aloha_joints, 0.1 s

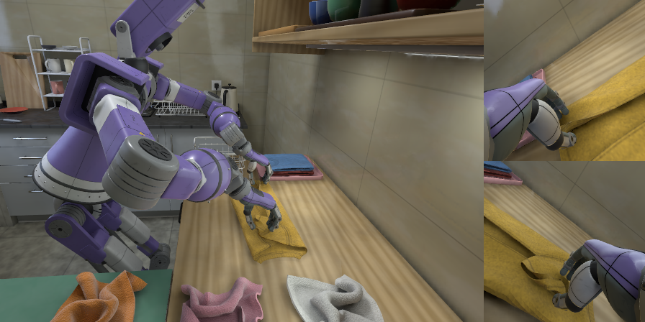R joints 90 72 -97 129 19 -56 80, 442 -235 40, 8 1 -100, 100 5 8, 34, tips 15 22 124, 21 72 125, 4 71 125, -12 71 122. L joints 93 35 -95 113 25 -79 91, 498 62 31, 3 0 -100, -100 -5 -3, 34, tips 15 -22 125, 21 -72 125, 4 -72 125, -12 -72 122. Torso joints 428. Base. Camera 268 -909 528, 15 91 -38, 99 -15 4
[1.619, 0.607, -1.658, 1.965, 0.444, -1.373, 1.584, 0.36, 0.015, -0.022, 0.125, 0.021, -0.072, 0.125, 0.004, -0.072, 0.125, -0.012, -0.072, 0.122, 1.565, 1.257, -1.688, 2.248, 0.329, -0.972, 1.393, 0.36, 0.015, 0.022, 0.124, 0.021, 0.072, 0.125, 0.004, 0.071, 0.125, -0.012, 0.071, 0.122, 0.428, 0.000, 0.000, 0.000]

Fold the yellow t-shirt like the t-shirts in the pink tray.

[1.624, 0.606, -1.649, 1.971, 0.497, -1.390, 1.565, 0.36, 0.015, -0.022, 0.125, 0.021, -0.072, 0.125, 0.004, -0.072, 0.125, -0.012, -0.072, 0.122, 1.588, 1.251, -1.687, 2.247, 0.419, -0.990, 1.347, 0.36, 0.015, 0.021, 0.124, 0.021, 0.072, 0.125, 0.004, 0.071, 0.125, -0.012, 0.072, 0.122, 0.428, 0.000, 0.000, 0.000]
